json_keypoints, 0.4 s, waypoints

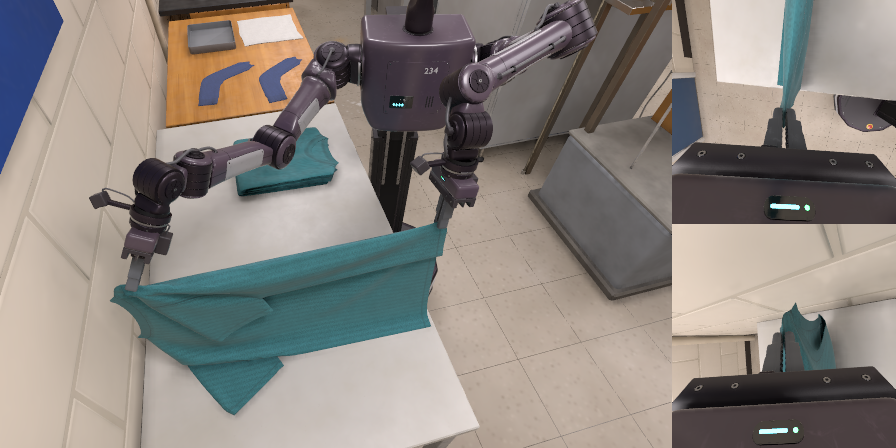R 719 -604 332, 52 -36 -78, -86 -22 -47, 3. L 568 5 332, 21 -9 -97, -95 -24 -19, 4. Base. Camera 1130 -216 987, -65 0 -76, 0 100 -1
{"right": {"points": [656.3, -561.3, 425.3, 728.5, -601.7, 337.6, 708.5, -606.8, 326.7]}, "left": {"points": [542.6, 15.9, 448.9, 556.8, 2.5, 329.9, 579.6, 8.2, 334.4]}, "base": [0.0, 0.0, 0.000]}

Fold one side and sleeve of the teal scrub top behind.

{"right": {"points": [668.2, -558.7, 425.6, 740.7, -599.2, 338.2, 720.4, -604.5, 327.0]}, "left": {"points": [554.0, 18.8, 449.5, 568.0, 5.4, 330.4, 591.4, 11.2, 335.1]}, "base": [-10.9, -2.3, 0.000]}
